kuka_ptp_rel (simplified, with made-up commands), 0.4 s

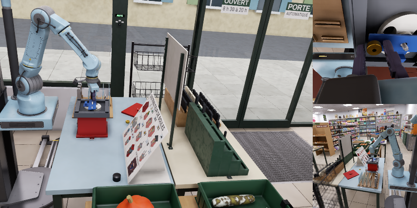R joints 37 14 22 126 -20 47 -36, 413 -115 985, 0 0 -100, 23 -97 0, 30. Torso joints 501. Base. Camera 433 -1578 1625, 22 88 -42, 98 -20 9

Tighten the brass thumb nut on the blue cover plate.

PTP_REL {A1 10.30, A2 0.53, A3 10.34, A4 1.05, A5 -4.20, A6 0.26, A7 -41.51}
